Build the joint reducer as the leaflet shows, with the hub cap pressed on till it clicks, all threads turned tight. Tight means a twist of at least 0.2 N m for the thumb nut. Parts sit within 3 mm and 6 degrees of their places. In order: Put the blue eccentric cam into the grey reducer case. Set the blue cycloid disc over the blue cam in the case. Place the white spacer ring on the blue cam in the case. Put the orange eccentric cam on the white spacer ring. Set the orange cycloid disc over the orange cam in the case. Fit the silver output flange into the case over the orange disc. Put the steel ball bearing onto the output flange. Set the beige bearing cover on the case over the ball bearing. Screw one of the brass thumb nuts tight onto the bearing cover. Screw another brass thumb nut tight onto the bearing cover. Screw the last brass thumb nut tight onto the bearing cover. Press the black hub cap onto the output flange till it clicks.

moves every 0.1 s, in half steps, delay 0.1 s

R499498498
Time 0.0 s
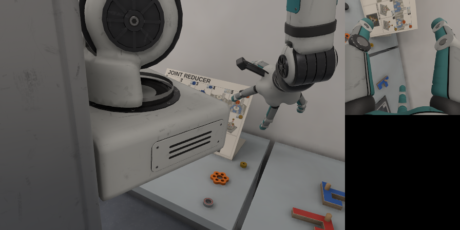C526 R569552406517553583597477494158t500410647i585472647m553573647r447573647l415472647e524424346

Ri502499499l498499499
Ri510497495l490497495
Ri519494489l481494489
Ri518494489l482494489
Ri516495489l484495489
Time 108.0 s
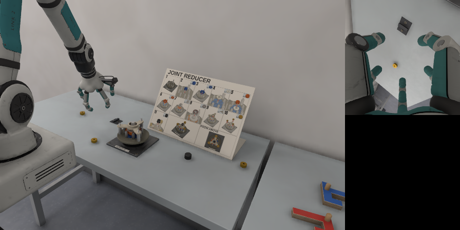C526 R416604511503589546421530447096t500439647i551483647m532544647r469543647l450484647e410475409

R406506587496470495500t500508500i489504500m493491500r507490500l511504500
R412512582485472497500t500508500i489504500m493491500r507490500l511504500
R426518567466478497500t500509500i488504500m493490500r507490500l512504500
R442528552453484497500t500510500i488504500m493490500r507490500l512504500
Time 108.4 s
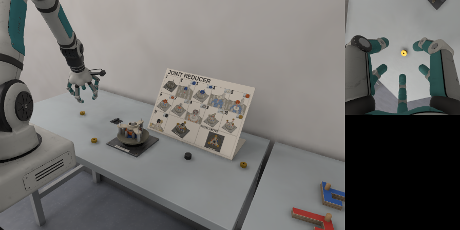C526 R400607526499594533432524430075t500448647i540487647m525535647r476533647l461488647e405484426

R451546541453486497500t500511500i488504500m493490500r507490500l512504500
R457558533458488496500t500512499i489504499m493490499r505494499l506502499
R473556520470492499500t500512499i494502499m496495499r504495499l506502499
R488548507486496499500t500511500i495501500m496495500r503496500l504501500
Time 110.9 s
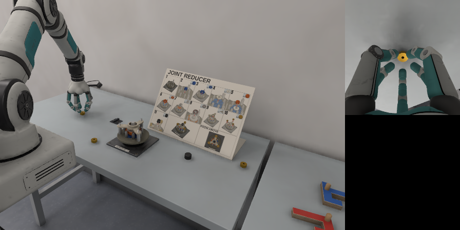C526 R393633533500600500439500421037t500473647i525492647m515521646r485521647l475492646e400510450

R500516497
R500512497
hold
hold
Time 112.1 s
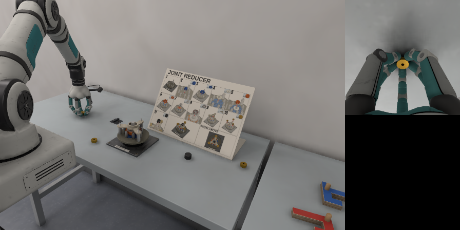C526 R393636533500600500439500421022t500481646i518494646m511516646r489515646l482494646e400512451

Rt500513493i483505490m490486490r511485489l516505490
R500490497t500509496i488504494m493490494r508489493l511503494
R500482497
R500468497
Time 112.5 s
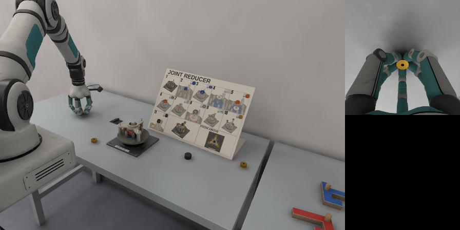C526 R393634533500600500439500421020t500482646i517494646m511515646r489514646l483495645e400511451

R500458497t500509495
R502458499
R502468499i489504494m494491495r507490494l510502495
R502480499
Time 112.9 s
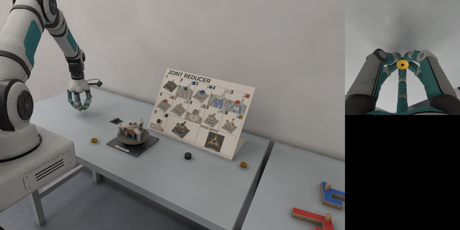C526 R393626533500600500439500421021t500482646i517494646m511515646r489514646l483495645e401507448

hold
Ri488505494m493490494r508489493
hold
R500496497
R502480496501500502500
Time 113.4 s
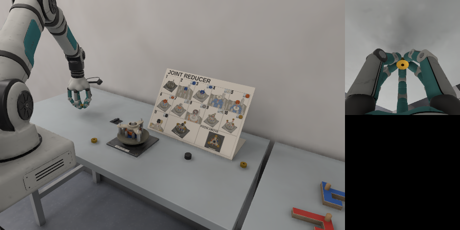C526 R393626533500600500439500421021t500482646i517495646m511515646r489514646l483495646e401506448

R505462493506498500500
R519442482520498502500
R532432470535498502500
R546436461545500501500
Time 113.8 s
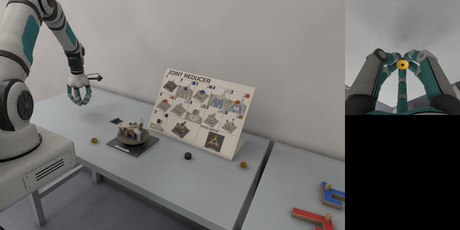C526 R396615531499599515440511421021t500482646i517495646m511515646r489514646l483495646e403494437

R552454453550502500500
R565468440541502497500
R577476427532502494500
R585486421515502493500
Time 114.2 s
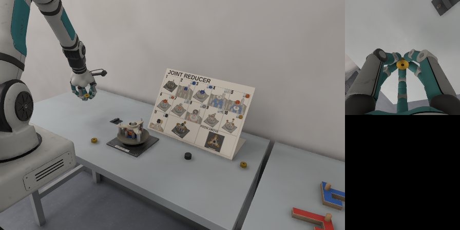C526 R408607521500591542440534428021t500482646i517495646m511515646r489514646l483495646e408479418

R585494415501504492500
R585498415494504492500t500509495i487504492m492489493r509488492l512503494
R586498412491504492500t500511494i485505491m491488492r510487491l513503493
R586498410491506492500t500512493i483506489m490486490r511485489l515504491
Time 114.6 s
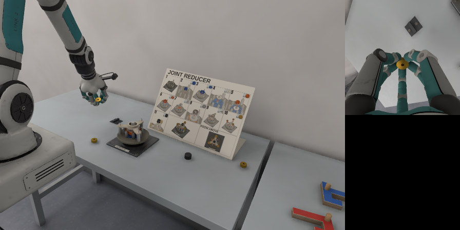C526 R429606501507590543440539430020t500482646i517494646m511515646r489514646l483495646e413474406

R586498410494508492500r512485489l516504491
R587498411492510494500
R588498415489512496500
R588498424478512502500
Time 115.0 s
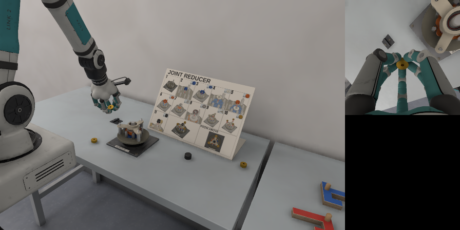C526 R446606484513591539437538432020t500482646i517495646m510515645r489514646l483495646e416471397

R584498432464514510500
R583498441457514518500
R580498446456514522500
R571506451466516518500
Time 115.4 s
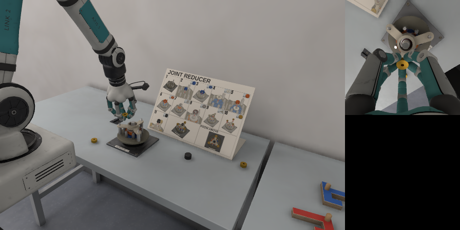C526 R463606469507599514428514432020t500482646i517495646m510515645r489514646l483495646e423473400

R561514457481514511500
R537520472491508505500
R513522487496504501500t500511494i485505491m492487492r511486490l514504492
R502516496t500510495i487504493m493489493r510488491l513503493
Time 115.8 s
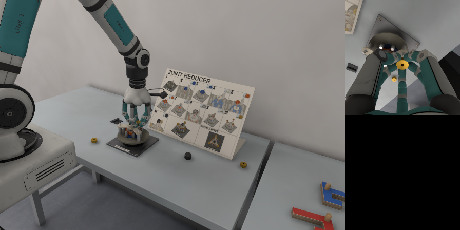C526 R474610461499600501422500437020t500482646i517495646m510515645r489514646l483495646e430476404

Rt500508496i489504494m494491495r509489493l511502495
hold
hold
hold
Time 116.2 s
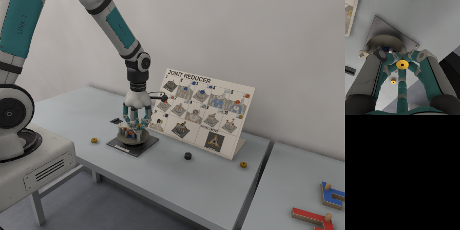C526 R474611461500600500422500437021t500482646i517494646m511515646r489514646l483494646e430476405

R500502500
R500504500
R500506497
R500506497
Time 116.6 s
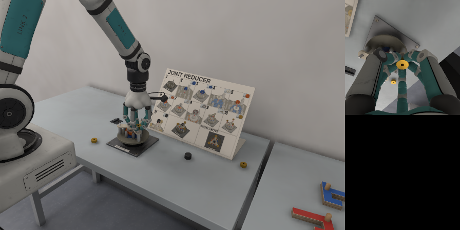C526 R474613461500600500422500437021t500482646i517494646m511515646r489514646l483494646e431477405

R500508497
R499508498
R499508498
R500506497
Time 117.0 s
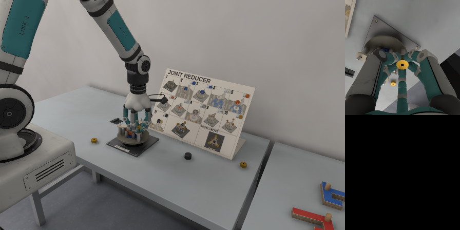C526 R474614462500600500422500437021t500482646i517494646m511515646r489514646l483494646e432477406

hold
Rt500510495i487505493m493489493r509488492l512503493
Rt499509495i488505493m493490493r509489492l511503493
Rt499510495i487505493r509488492l512503493
R500500497500508500500t499512494i484506491m491488492r511486490l514504492
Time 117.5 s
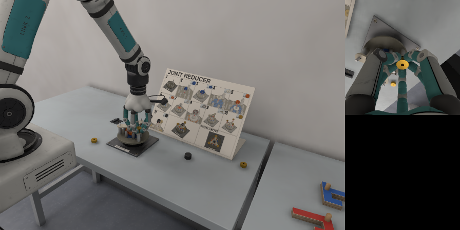C526 R474615461500600500422500437020t500482646i517494646m511514645r489514646l483494645e432477407

R499500498500530500500t499510494i486505492m492489493r510488491l512503493
R499500498500556500500t499511494i485506491m491488492r510486490l514503492
R500500497500582500500t499512494i484506491l515503492
R500500497500598500500
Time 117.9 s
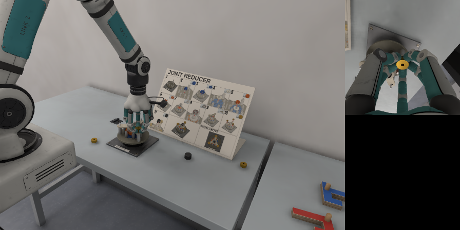C526 R474615462500600500402500482020t500482646i517494646m511514645r490514646l483495645e432477407

R500500497500602500500r510486490
R500498497500604500500i485507491
R500498497500604500500
R500500497500604500500
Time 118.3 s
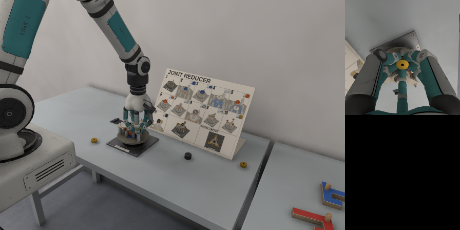C526 R474615462500600500418500557020t500482646i517494646m511514645r490514646l483495645e432477407

R499498498500604500500
R499498498500604500500
R500498497500606500500
R500498497500606500500
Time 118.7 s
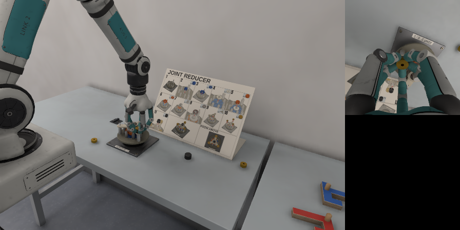C526 R474615462500600500483500599020t500482646i517494646m511515645r489514646l483495645e432477407

R499498498500604500500
R499498498500604500500
R500498497500604500500
R500498497502604499500
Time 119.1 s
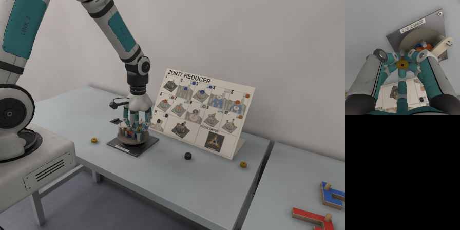C526 R474615461500600499550501587020t500482646i517494646m511515645r489514646l483495645e432478407

R499498498502604499500
R499498498501604502500
R499498498501604502500
R499498498500604500500
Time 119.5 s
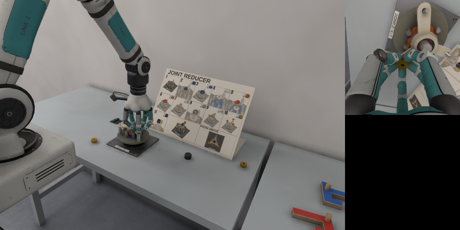C526 R474615461500600500599500516020t500482646i517495646m511515645r489514646l483495645e432478407

R499498498500604500500
R499498498500604500500
R500496497502606499500
R499496498502606499500t499512493r511485489l515502492
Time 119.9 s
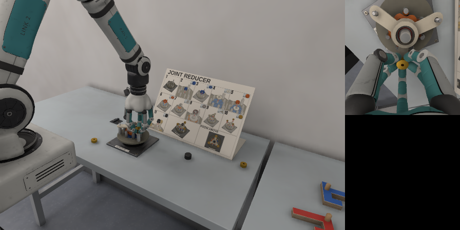C526 R474615461500600500586500449020t500482646i517495646m511515645r489514646l483495645e432477407

R499498498500604500500
R499496498500604500500
R500496497500604500500
R500496497500604500500
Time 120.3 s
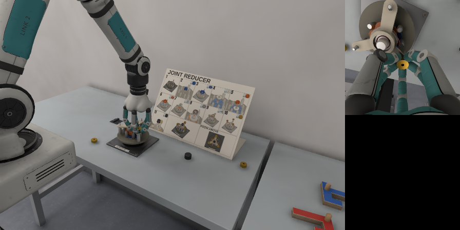C526 R474615461500600500514500401020t500482646i517495646m511515646r489514646l483494645e432477407

R499496498500602500500t499509495i488505493m493490494r508489492l511502494
R499496498500584500500t500503498i496502498m498497498r503496498l504501498
R500496497500560500500t500499500i501500500m500501500r500501500l499500500
R500496497502530499500m500501500
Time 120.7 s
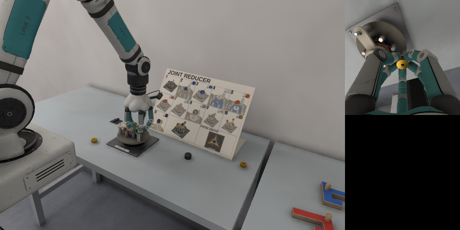C526 R474615461500600500462500407022t500481646i518494646m512515646r489515646l482495646e432477407

R499494498502504499500m500501500r499501500
R499490498500476500500t500499500i501500500l500499500
R500490497500450500500t500497499i502500499m502502499r498502499l497499499
R500492497500426500500t500496499i503499499m503503499
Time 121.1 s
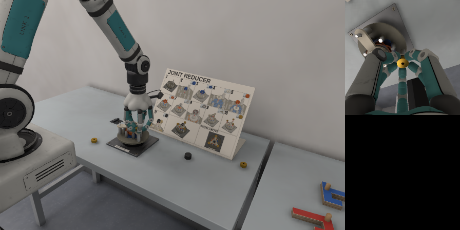C526 R474614461500600500477500403025t500479646i520494646m512517646r488516646l481494646e431477406

R500496497500406500500t500497500m502503500r498502500l497499500
R502498499500398500500m501502501r498503501
R500500497500396500500t500499501i502499501l498499501
R500500497500396500500l498499501
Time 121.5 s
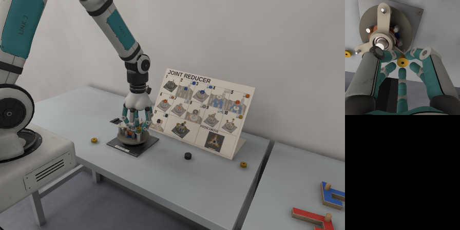C526 R474613461500600500549500413032t500476646i522493646m514520646r486519646l478493645e431477406

R500498497500396500500
R500498497500396500500
R499498498500396500500
R499498498500396500500
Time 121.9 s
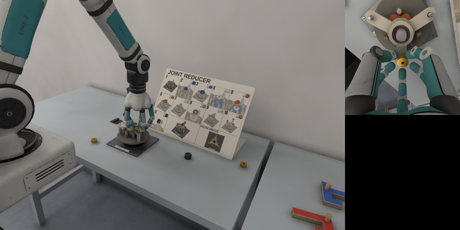C526 R474613461500600500596500473033t500476647i523492646m514520646r486519646l477492646e431477406

R502498499500396500500
R502498499500396500500
R500498497498396501500
R500498497500396500500
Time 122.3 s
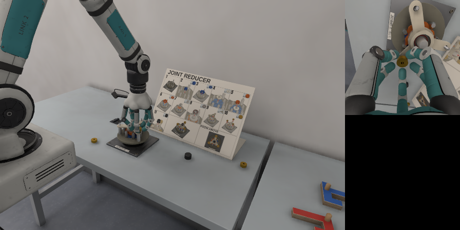C526 R474613461500600500581500558033t500476647i523492646m514520646r486519646l477492646e431477406

R500498497500396500500
R500498497500396500500
R499500498500396500500
R499500498500396500500
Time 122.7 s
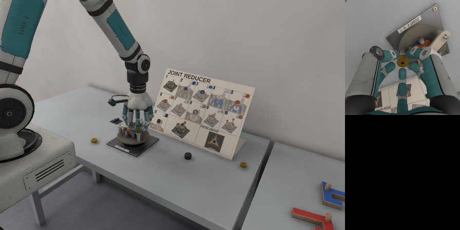C526 R474613461500600500516500599033t500476647i523492646m514520646r486519646l477492646e431477406

R500498497500396500500
R500498497500396500500
R500498497500396500500
R499498498500396500500
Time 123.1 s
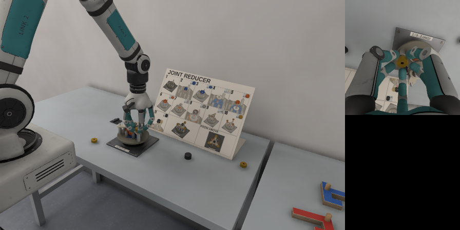C526 R474613461500600500449500586033t500476647i523492646m514520646r486519646l477492646e431477406

R500498497500396500500
R500498497500396500500
R500498497500396500500
R500498500500396500500
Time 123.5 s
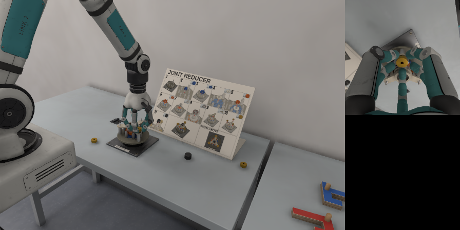C526 R474613461500600500403500524033t500476647i523492646m514520646r486519646l477492646e431477406

R500500500500396500500
R500504497500398500500t500501500
R500504497500412500500t500504500i496501500m498497500r502497500l503501500
R500502497501432502500t500505500m496494500r503496500l506502500
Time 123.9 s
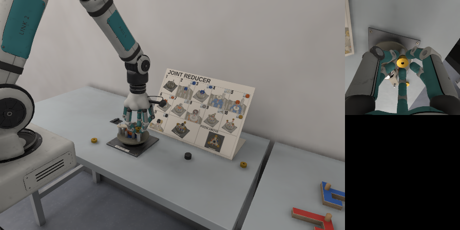C526 R474614462500600500415500447030t500478647i522493647m513519646r486519647l478493646e431477406

R500500497501458502500t500505500i495502500m497496500l506502500
R500498497502484499500t500505500i495502500m497496500r503496500
Rt500500499i495502500m500499500r503496500l504501500
R500498497500500500500t500502499i498500499m499498499r501499499l502501499
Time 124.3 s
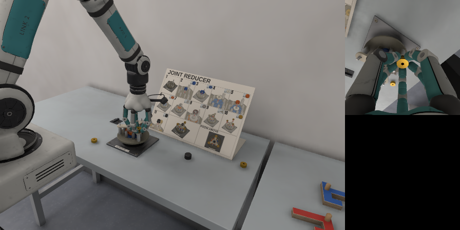C526 R474614462500600500423501436023t500481647i519494647m511516647r489515647l482494647e431477406

Rt500507496i492503495m495492495r505493495l508503495
Rt500512494i486505491m491487491r509488491l515505491
R500498497500518500500t500510495i488504493m492489493r507490493l512504493
R499498498500540500500t500509496l512503494
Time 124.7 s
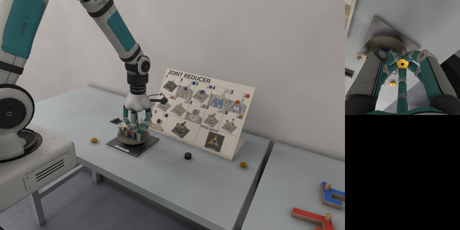C526 R474614461500600500420500440021t500482646i517494646m511515646r490514646l483495646e431477406

R499498498500566500500
R500496497500590500500l512502494
R500498497500602500500t500509495i488505493m492489493r507490494l513502493
R500498497500604500500t500511495i486506492m491488492r508488493l515503492
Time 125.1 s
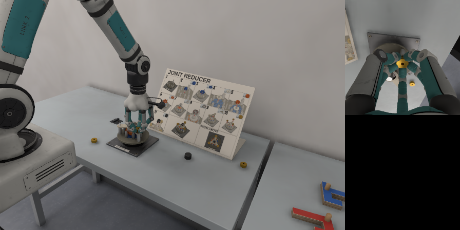C526 R474615462500600500400500498020t500482646i517494646m510515646r490514646l483495646e431477406

R500498497500604500500t500512493i484507490m490485490r509486491l517504490
R500498497500604500500
R499498498500604500500l517503490
R499498498500606500500
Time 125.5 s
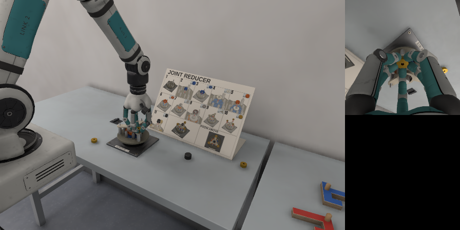C526 R474615462500600500429500570020t500482646i517494646m510515646r490514646l483495646e431477407

R500498497500606500500
R500498497500604500500
R499496498500604500500
R499498498500604500500
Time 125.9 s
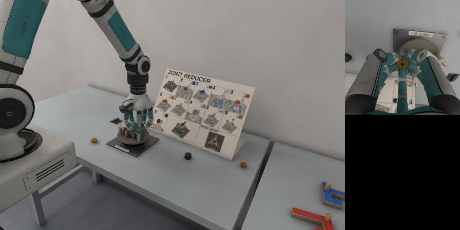C526 R474615462500600499510501599020t500482646i517494646m510515646r490514646l483495646e431477407

R500498497500604500500
R499496498502604499500
R499498498502606499500
R499498498501606502500
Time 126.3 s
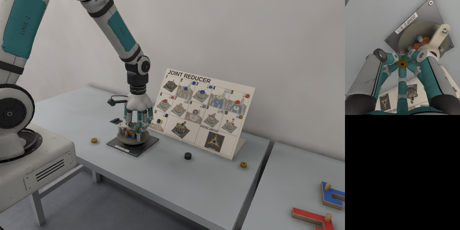C526 R474615461500600500572500570020t500482646i517494646m510515646r490514646l483495646e431477407

R499498498501604502500
R499498498500604500500
R499498498500604500500
R499498498500604500500t500512494l518502490
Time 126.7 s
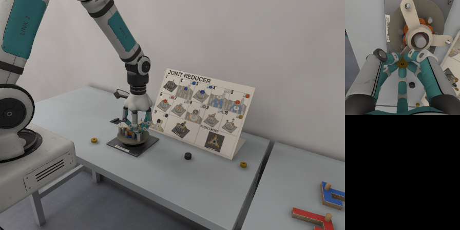C526 R474615461500600500600500498020t500482646i517494646m510515646r490514646l483495646e432477407

R499498498500604500500
R499498498500606500500
R499498498502606499500
R499498498502604499500
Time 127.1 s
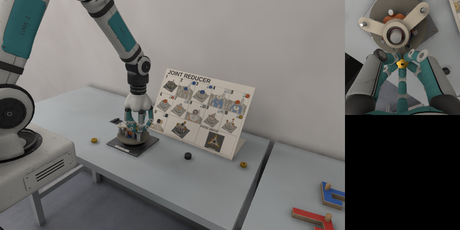C526 R474615461500600500568500427020t500482646i517494646m510515646r490514646l483495646e431477407

R499498498500604500500
R499498498500604500500
R499498498500604500500
R499498498500596500500t500507497i491504495m495492495r505492495l510501495
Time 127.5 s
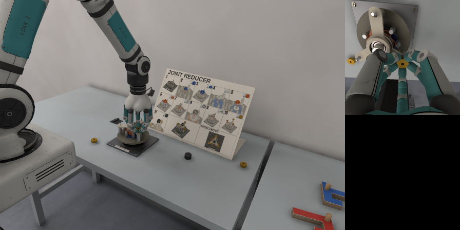C526 R474615461500600500497500400020t500482646i517494646m510515646r490514646l483495646e431477407

R500498497500576500500t500501500i499500500m499499500r500499500l501500500
R500496497500550500500t500499500i501500500m500501500r500501500l499500500
Rm500501500r500501500
R499496498500492500500t500499499i500500499m500501499r499500499l500499499
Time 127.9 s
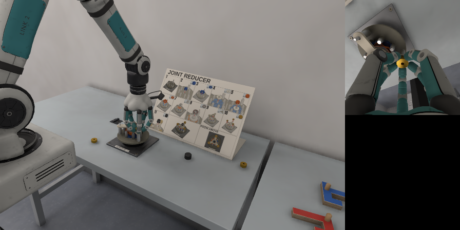C526 R474614461500600500459500409024t500480647i519493646m511517647r489516646l481495646e431477406

R499492498500464500500i501500499m501501499r499500499l499499499
R500492497502440499500t500496499i504499499m503503499r497503499l496498499
R500494497502416499500r498503500l496499500
R500498497500402500500t500497500m502502500
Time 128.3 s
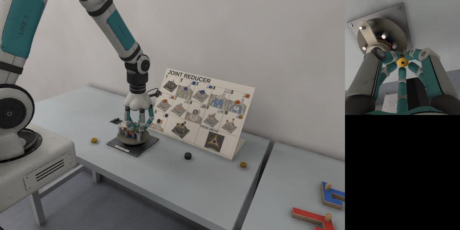C526 R474613461500600500500500400029t500477646i522493645m513519645r487517645l479493645e431477406

R502500499498396501500i501500501m501501501r499502501
R502500499500396500500t500499501i501500501r499502501l498499501
R500498497500396500500
R500496497500396500500
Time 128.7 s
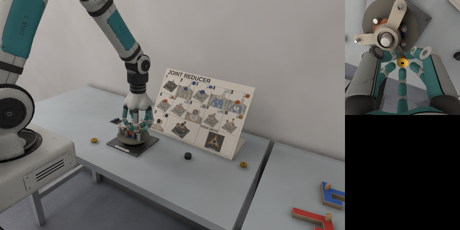C526 R474614461500600500578500437033t500475647i523492646m514520646r486519646l477492646e431477406

R499498498501396502500
R499498498501396502500m501500500
R500498497500396500500
R500498497500396500500
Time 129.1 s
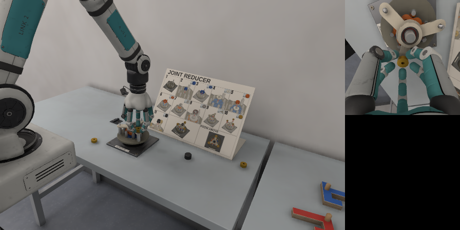C526 R474613461500600500600500501033t500475647i523492646m515520646r486520646l477492646e431477406

R500500497500396500500
R502500499500396500500
R502498499500396500500
R500498497500396500500
